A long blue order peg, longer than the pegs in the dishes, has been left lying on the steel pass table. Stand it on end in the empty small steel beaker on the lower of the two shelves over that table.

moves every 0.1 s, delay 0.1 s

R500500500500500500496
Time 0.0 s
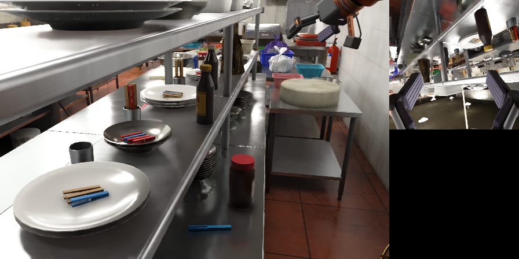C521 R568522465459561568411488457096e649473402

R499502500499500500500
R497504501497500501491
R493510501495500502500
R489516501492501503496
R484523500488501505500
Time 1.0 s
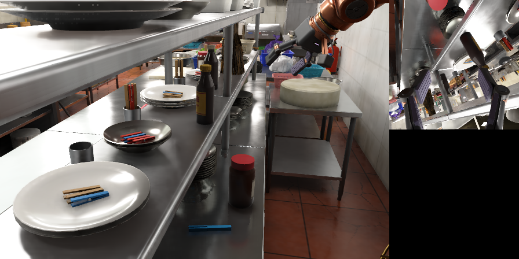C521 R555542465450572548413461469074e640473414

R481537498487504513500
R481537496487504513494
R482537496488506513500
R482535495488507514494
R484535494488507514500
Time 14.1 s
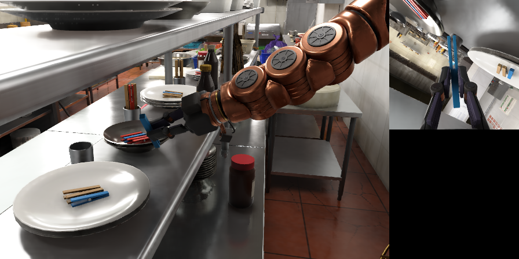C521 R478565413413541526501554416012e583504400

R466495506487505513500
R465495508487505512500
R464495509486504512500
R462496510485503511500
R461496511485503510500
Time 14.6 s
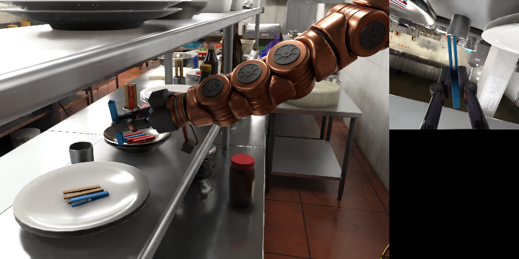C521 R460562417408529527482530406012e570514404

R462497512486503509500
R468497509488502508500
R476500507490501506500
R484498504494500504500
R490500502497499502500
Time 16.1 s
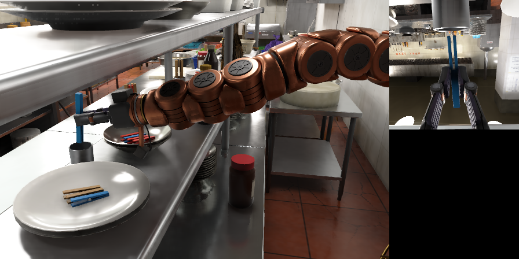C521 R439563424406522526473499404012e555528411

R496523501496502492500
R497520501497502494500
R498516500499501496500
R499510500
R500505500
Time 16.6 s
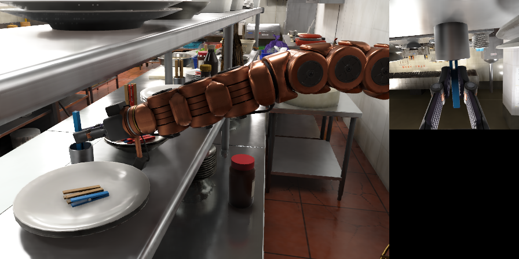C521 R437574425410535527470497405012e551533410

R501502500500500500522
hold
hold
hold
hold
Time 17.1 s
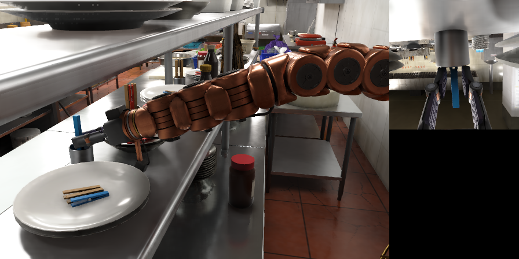C521 R437575424410535527470497405028e551534410

hold
R500500500500500500506
R504498499
R511496497500500500526
R521493493
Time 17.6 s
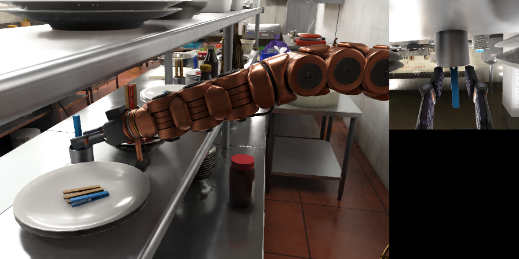C521 R438575424410535527470497405038e551534410

R530491489500501500527
R538486484500503500500
R541482482500505500522
R537482481500505500500
R531486483500505500516
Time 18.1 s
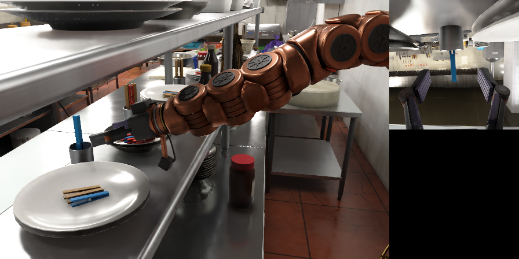C521 R454568417411533530467497406080e564519405

R521489488
R513495492
R505498497
hold
hold
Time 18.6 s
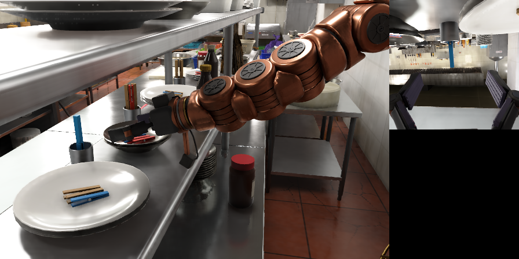C521 R465563411412533533463497407096e571512400

R500499501
hold
hold
hold
hold
hold
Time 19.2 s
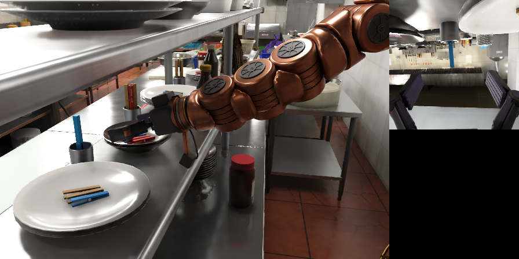C521 R464563411412533534463497407096e571512399

hold
hold
hold
hold
hold
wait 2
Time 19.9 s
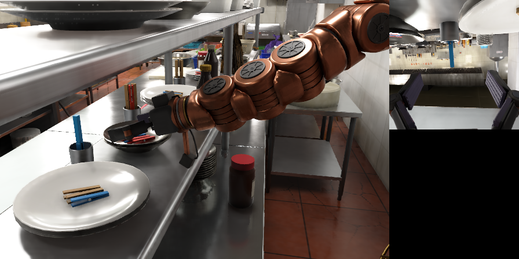C521 R464563411412533534463497407096e571512399

hold
hold
hold
hold
hold
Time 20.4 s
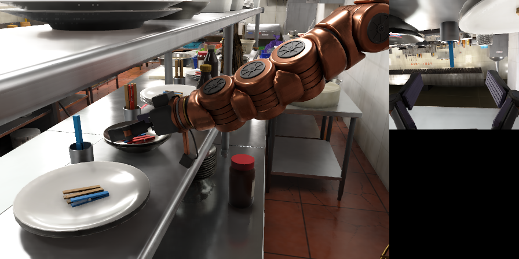C521 R464563411412533534463497407096e571512399

done
